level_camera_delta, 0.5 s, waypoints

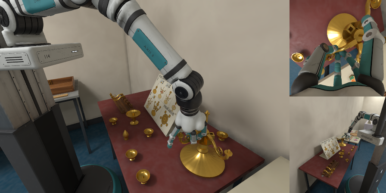R 161 377 443, 18 95 24, 52 11 -85, 7, tips 0 -11 146, 90 -29 145, 7 10 146, -7 9 146, -89 -29 145. Base. Camera 544, -3 40 92, 100 7 0

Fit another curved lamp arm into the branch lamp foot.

R500503500499501499502t500525481i500500500m492479486r509478484l499500500 B500500500
